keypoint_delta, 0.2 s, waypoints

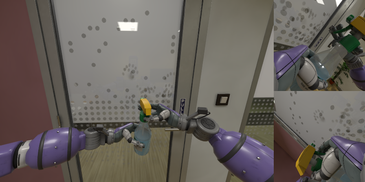R 30 166 346, -97 1 -23, -23 -21 95, 60, tips 15 11 124, 24 83 125, 7 90 125, -10 41 61. L 35 286 350, 90 24 -37, -41 17 -90, 61, tips 15 -11 124, 20 -88 127, 3 -86 125, -13 -88 121. Base. Head 10 12. Camera 645, 0 21 98, 100 0 0

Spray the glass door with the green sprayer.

R498472507503515486497483513t502490499i500509500m498507500r500500504 L495458517504523525493514494t501451484i500520500m501520496r501508499 B500500500 E500500
